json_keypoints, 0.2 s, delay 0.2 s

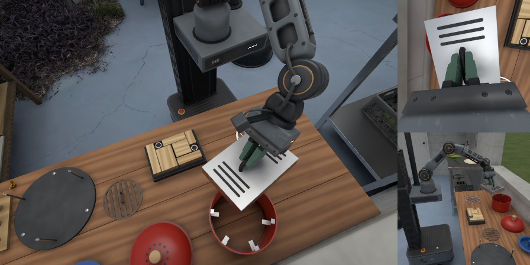R 625 -203 998, 21 -57 -80, -97 -22 -10, 10. Base. Camera 742 -362 1434, -46 17 -87, 44 90 -6
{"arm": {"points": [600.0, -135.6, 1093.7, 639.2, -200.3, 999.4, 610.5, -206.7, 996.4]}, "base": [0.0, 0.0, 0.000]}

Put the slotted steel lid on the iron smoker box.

{"arm": {"points": [561.2, -222.9, 1058.3, 582.1, -293.1, 962.7, 561.9, -294.2, 961.2]}}
